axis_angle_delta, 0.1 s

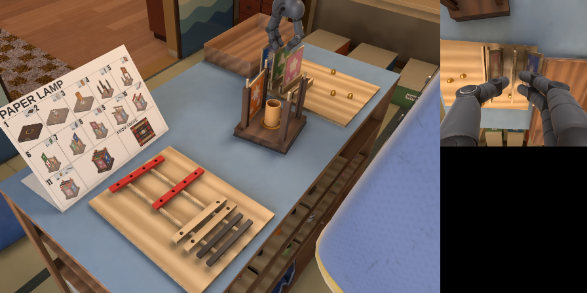R 885 -494 172, 0 0 -100, 97 25 0, 16, tips 0 -20 176, 15 19 178, -15 18 178. Base. Camera 29 404 797, 60 -43 -68, -58 -81 0

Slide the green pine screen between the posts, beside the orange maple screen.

position: -0.1 -0.1 -0.7; rotation: 0.27 -0.79 -0.55 0.4; gripper: 1.6; thumb: 0.0 0.0 0.0; index: 0.0 0.0 0.0; middle: 0.0 -0.1 0.0
base: 0.0 0.0 0.0
